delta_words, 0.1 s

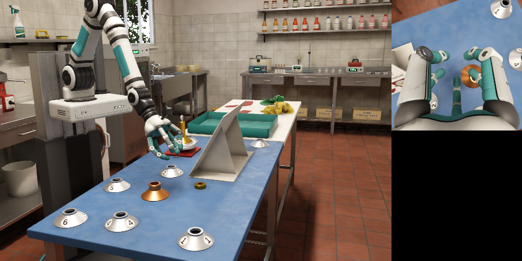R -97 388 1262, 49 76 -42, -85 53 -4, 55, tips 0 -36 146, 34 -11 146, 21 28 146, -20 29 146, -34 -11 146. Base. Camera 543, 0 24 97, 100 2 0

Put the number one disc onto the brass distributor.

R left 4 down 20 near 63 tipnear 1 cw 5 tipright 1 open 1t500500500i500500500m500501500r500500500l500500500 B500500500
